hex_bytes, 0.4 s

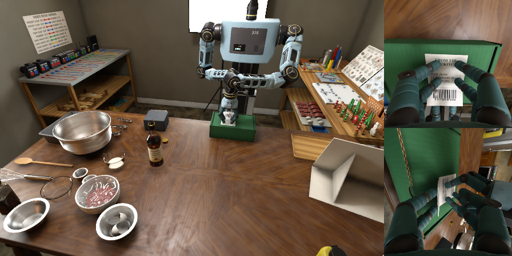R 208 569 1017, -15 57 -80, -11 -82 -56, 36, tips 18 -26 131, 19 26 131, -19 26 131, -19 -28 132. L 188 597 952, 0 100 -1, -98 0 19, 23, tips 19 19 131, 19 -20 131, -19 -20 131, -19 20 131. Base. Camera 1581, -1 56 83, 100 1 0

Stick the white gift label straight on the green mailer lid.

8027FF7FC800800800ADA8008008008008008008008008008007FC7F77FC7FD7FE800800800C98800800800800800800800800800800800800800800800
